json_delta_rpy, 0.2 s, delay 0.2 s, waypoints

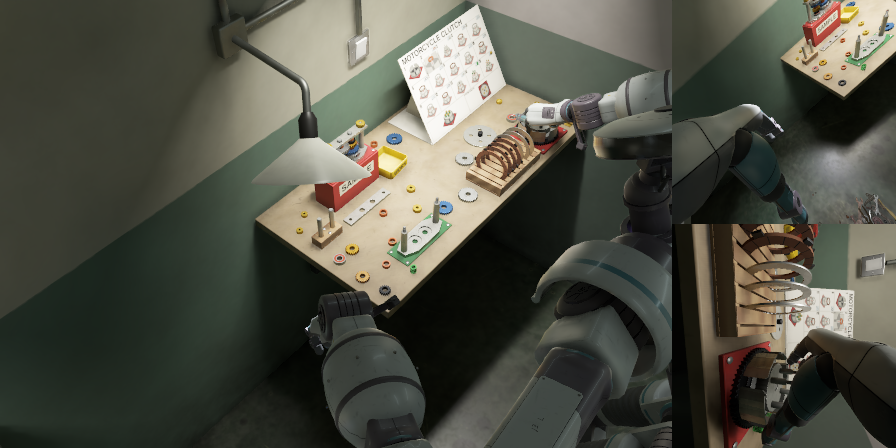R 650 -673 70, 38 -66 -65, 87 50 1, 77, tips 21 -8 153, 21 123 155, 9 55 82. L 443 450 234, -25 4 -97, -95 17 25, 119, tips 22 14 152, 30 -130 154, 6 -130 154. Base. Camera -99 938 1428, 50 -46 -73, -73 -69 -6

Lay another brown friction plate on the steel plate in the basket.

{"right": {"position": {"x": 0.1, "y": 0.0, "z": -0.1}, "grip": 0.69, "thumb": {"thumb_x": 0.1, "thumb_y": -4.8, "thumb_z": -0.8}, "index": {"index_x": 1.1, "index_y": 5.8, "index_z": -1.8}, "middle": {"middle_x": 0.0, "middle_y": 0.0, "middle_z": 7.0}}, "left": {"position": {"x": 0.1, "y": 0.0, "z": 0.0}, "rotation": {"roll": -0.2, "pitch": 0.5, "yaw": 0.1}}, "base": {"forward": -0.4, "left": 0.0, "turn_left": 0.0}}
